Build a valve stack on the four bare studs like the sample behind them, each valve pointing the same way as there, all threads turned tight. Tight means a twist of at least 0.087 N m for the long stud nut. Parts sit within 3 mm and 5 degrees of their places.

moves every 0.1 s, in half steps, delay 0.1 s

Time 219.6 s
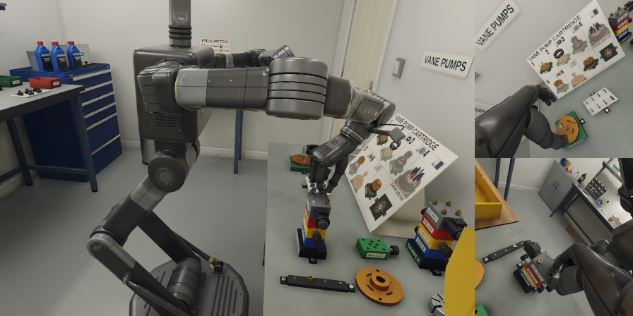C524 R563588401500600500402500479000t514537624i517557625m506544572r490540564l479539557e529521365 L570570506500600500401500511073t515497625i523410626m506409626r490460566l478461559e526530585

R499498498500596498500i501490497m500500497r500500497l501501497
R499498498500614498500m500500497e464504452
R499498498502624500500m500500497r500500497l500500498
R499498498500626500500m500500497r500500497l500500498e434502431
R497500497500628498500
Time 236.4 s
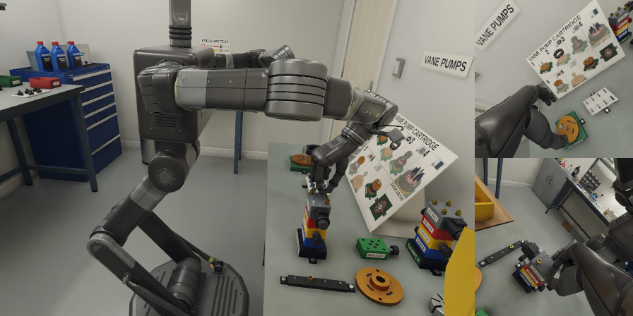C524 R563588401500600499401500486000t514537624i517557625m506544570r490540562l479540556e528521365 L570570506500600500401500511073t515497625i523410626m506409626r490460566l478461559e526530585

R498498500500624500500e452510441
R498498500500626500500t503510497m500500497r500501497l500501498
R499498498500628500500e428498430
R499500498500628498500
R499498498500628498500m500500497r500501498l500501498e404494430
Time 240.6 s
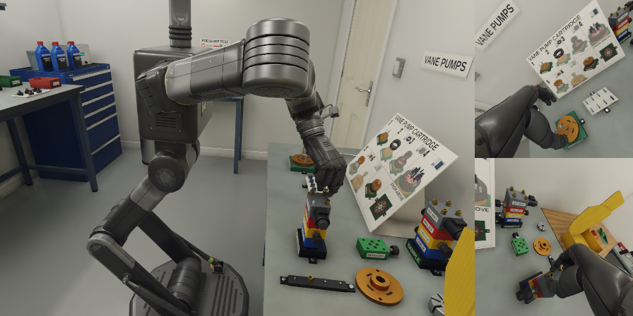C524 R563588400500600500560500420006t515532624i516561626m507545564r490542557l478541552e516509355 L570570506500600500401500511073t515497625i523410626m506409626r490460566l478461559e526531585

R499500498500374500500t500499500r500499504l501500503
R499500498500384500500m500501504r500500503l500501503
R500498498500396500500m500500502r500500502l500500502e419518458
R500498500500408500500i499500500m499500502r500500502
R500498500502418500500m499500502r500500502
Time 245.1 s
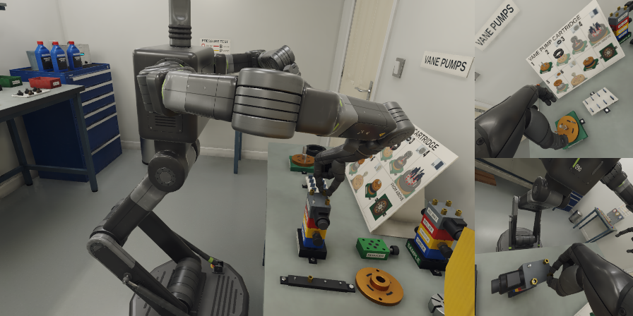C524 R563588401500600499455501589000t515536624i516556625m507544565r490541558l479540552e511523347 L570570506500600500401500511073t515497625i523410626m506409626r490460566l478461559e526531585

R499498498500626498500m500501498r500501498e401492440
R497500497500618498500
R497498497500608498500l500501499e422480465
R497498497500596498500 Le500494500
R496498499500584498500
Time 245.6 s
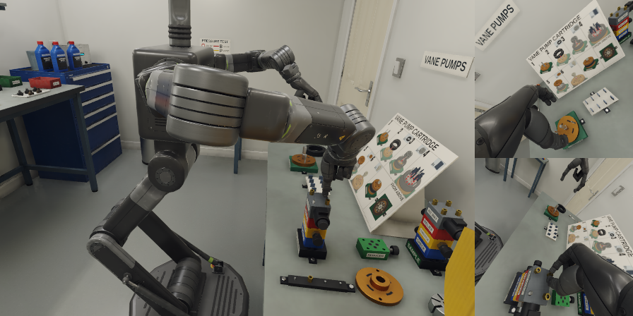C524 R563588400499600500540501592000t515537624i516557626m507545563r490542556l478541551e495522337 L570570506500600500401500511073t515497625i523410626m506409626r490460566l478461559e526531585

R496498499499574498500
R496500499499570498500e478506491
R496500499498572500500e486526490
R496500499498576500500e494542490
R496498499499578498500
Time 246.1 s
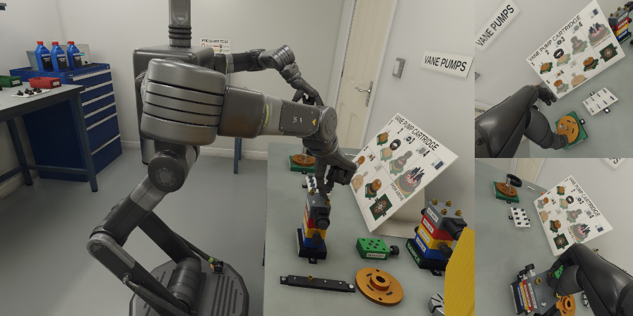C524 R563589400499600500589501546000t515537624i516557626m507545563r490542556l478542550e488522335 L570570505500600500401500511073t515497625i523410626m506409626r490460566l478461559e526530585

R496498499499584498500
R496498499498594500500
R498498500498604500500e580488537
R498498501498614500500
R498498501496622499500e613482568
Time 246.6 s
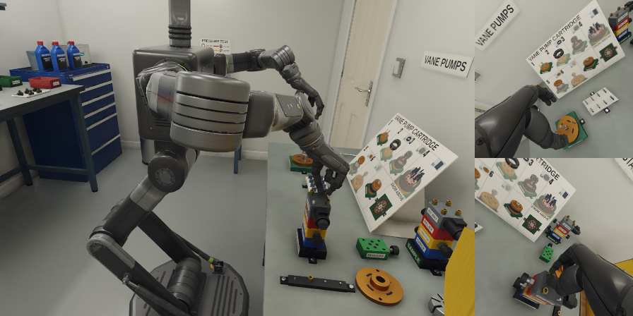C524 R563589400499600501595501469000t515537624i516557626m507545563r490542556l478542550e500522340 L570570505500600500401500511073t515497625i523410626m506409626r490460566l478461559e526530585

R498498501498628500500
R498498501498630500500e604496582
R498498501498630500500e590472589
R498498501498624501500e573450589
R498496501498608501500e552448576
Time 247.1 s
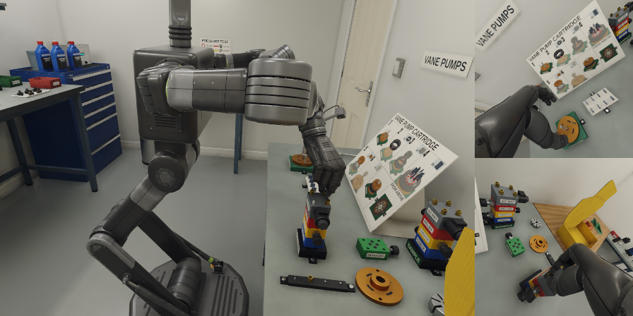C524 R563589400500600500520500402000t515536624i516556625m507545563r490542556l478542550e523517359 L570570505500600500401500511073t515497625i523410626m506409626r490460566l478461559e526530585

R498496501498586500500e532460555
R498498501500550500500
hold
hold
R498496500500500500500
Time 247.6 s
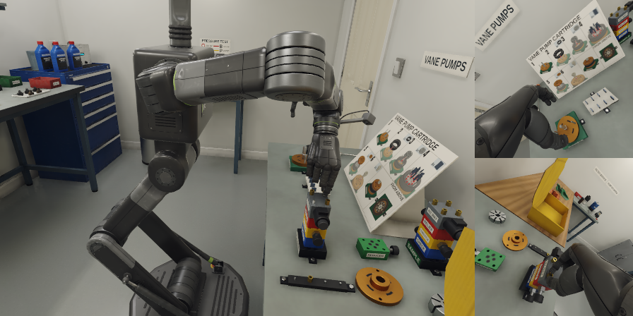C524 R562589400500600500480500402000t515536624i516556625m507545563r490542556l478542550e527512366 L570570505500600500401500511073t515497625i523410626m506409626r490460566l478461559e526530585

Ri502489496r499501500
Rt501505499i501495499r500501500
Rt500499500i499500500r500499500
Ri500501500r500499500
Rt500498500i500501500
Rt500498500i500502500
Rt500497500i499503499
hold
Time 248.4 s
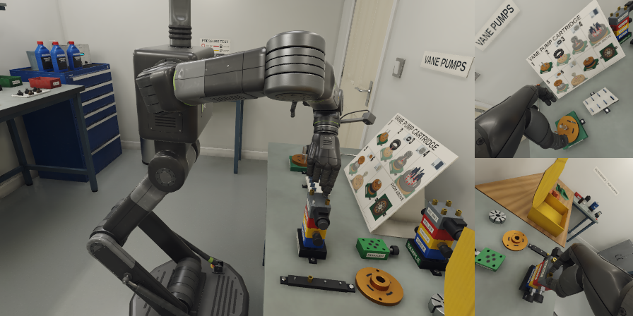C524 R563588400500600500480500402005t515533624i516559626m507545563r490542556l478542550e527512366 L571570506500600500401500511073t515497625i523410626m506409626r490460566l478461559e526530585

Ri499503500m500499503r500500502l500499502
Rm500498504r500499503l501498505
Rm500499507r500499507l500499504
R498498500500494500500r500499506l501499506
R498498500500484500500
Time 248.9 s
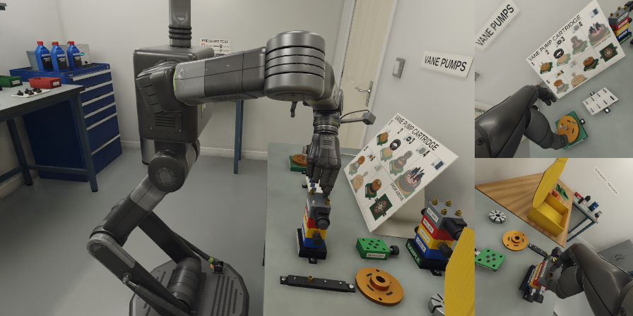C524 R563588400500600500480500402006t515532624i515562626m507543568r490541561l478540555e527512366 L571570506500600500401500511073t515497625i523410626m506409626r490460566l478461559e526530585

R498498500500464500500m499500502r500500502l501499504e491488494
R497498497500442500500m499500502r500500502
R497498497500414500500m500500502r500500502l500500501
R497498497500392500500m500500502e449486445
R499498498500376500500m500500502
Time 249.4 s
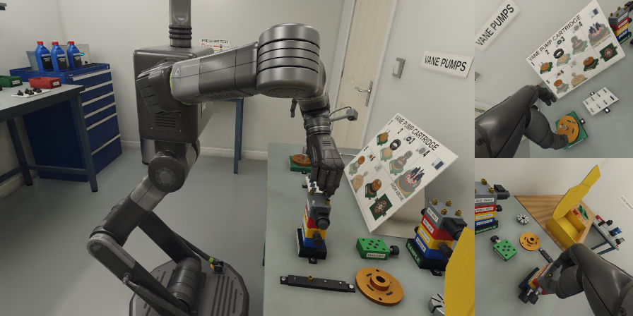C524 R563589400500600500535500407007t515531624i515562626m506543572r490540566l479539560e521510360 L570570506500600500401500511073t515497625i523410626m506409626r490460566l478461559e526530585

R498498500500372500500m500500502e414514414
R498498500500370500500
R496498499500372500500
R499498498500380500500
R499498498500392500500
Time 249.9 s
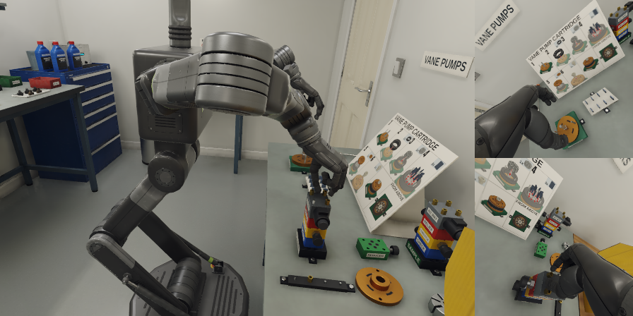C524 R562588400499600499599500484007t515531624i515562626m506543574r490540566l479539560e498515340 L570569505500600500401500511073t515497625i523410626m506409626r490460566l478461559e526530585

R500500498502402500500e435512470
R500498500502414500500
R502498500502424500500
R502498500500430500500e487512493
R502498499500430500500e496530493
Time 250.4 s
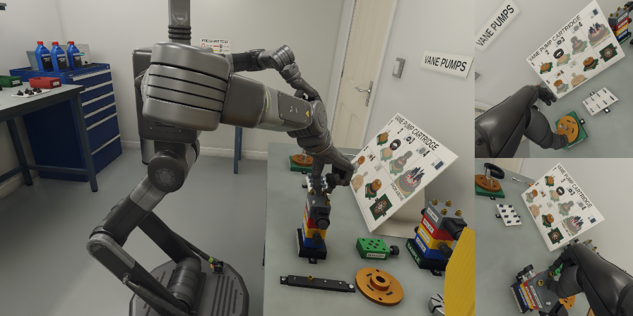C524 R562589400499600499588501547007t515531624i515562626m506543574r490540566l479539560e489516336 L570569505500600500401500511073t515497625i523410626m506409626r490460566l478461559e526530585

R500498500500426498500e500546492
R500498500502424500500e513548497
R498500500502422500500e524550504 Le500500500
R500500502500410500500e544552515
R500500502500394500500
